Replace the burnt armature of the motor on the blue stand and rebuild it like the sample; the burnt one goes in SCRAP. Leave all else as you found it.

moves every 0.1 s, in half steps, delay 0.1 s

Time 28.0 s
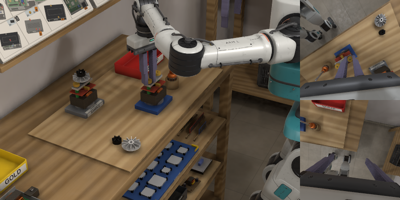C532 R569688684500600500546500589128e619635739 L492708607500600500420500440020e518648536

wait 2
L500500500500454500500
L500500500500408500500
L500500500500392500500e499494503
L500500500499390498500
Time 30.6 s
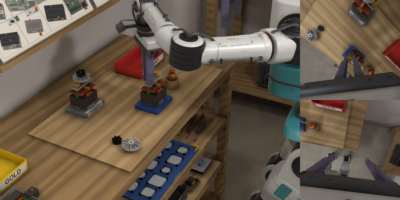C532 R570688684500600500546500589128e619635739 L492708607500600500447500585020e519645537

L500500500500390500500
L500500500500398500510e499492503
L500500500500438500506
L500500500500478500500
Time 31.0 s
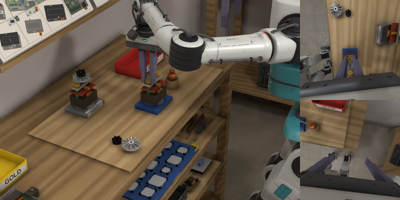C532 R569688684500600500546500589128e619635739 L492708607500600500403500525020e519644537

hold
hold
hold
L500500500500508500500
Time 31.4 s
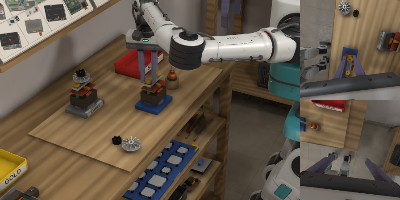C532 R569688684500600500546500589128e619635739 L492708607500600500402500520026e519644537

L500500500500548500500
L500500500500588500500
L500500500500606500500
L500500500500608500500e499498503
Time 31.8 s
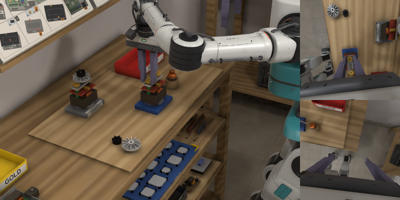C532 R569688684500600500546500589128e619635739 L492708607500600500421500561026e519645537

L500500500500608500500
L500498500500610500500
L500500500500610500500
L500502500499608498500e500500500
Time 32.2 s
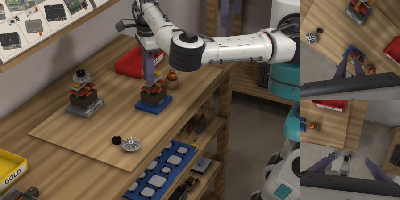C532 R569688684500600500546500589128e619635739 L492708607500600500493500600026e519646536

L500500500500608500500
L500498500500610500500
L500500500500610500500
L500500500500608500500e500500500
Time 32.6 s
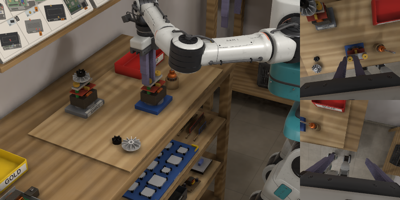C532 R569688684500600500546500589128e619635739 L492708607500600500569500572026e518647537

L500502500500608500500
L500500500500610500500
L500500500500610500500e500500500
L500500500501608502500
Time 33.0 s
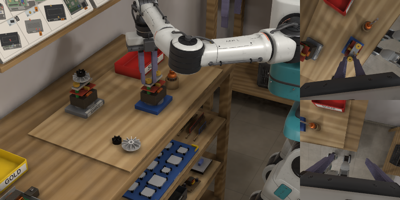C532 R569688684500600500546500589128e619635739 L492708607501600500600499497026e518647537

L500500500501608502500
L500500500500608500500
L500500500500610500500e499498503
L500500500500610500500
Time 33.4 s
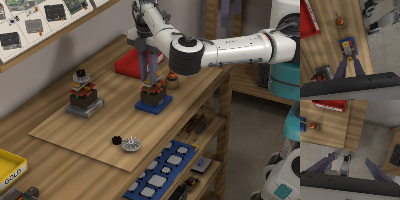C532 R569688684500600500546500589128e619635739 L492708607500600500565500424026e518647537

L500500500500608500500
L500500500500608500500e500500500
L500500500501610502500
L500500500501610502500
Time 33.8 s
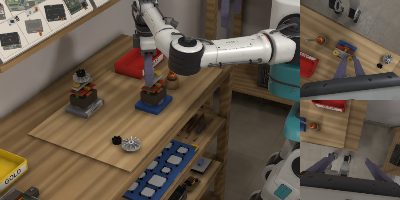C532 R569688684500600500546500589128e619635739 L492708607500600500487500401026e518648537

L500500500500608500500
L500500500500600500500e500498500
L500500500500562500500
L500500500500522500500
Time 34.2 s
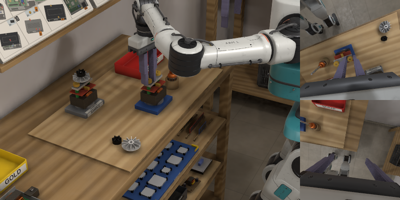C532 R569688684500600500546500589128e619635739 L492708607500600500422500437026e518648537

hold
L500500500500500500485
hold
hold
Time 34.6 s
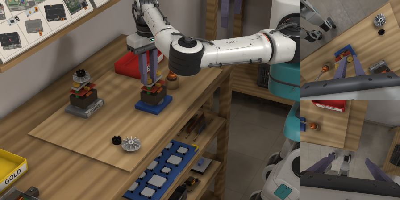C532 R569688684500600500546500589128e619635739 L492708607500600500420500441025e518648537

hold
hold
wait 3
L500500500500454500500
L500500500500406500500
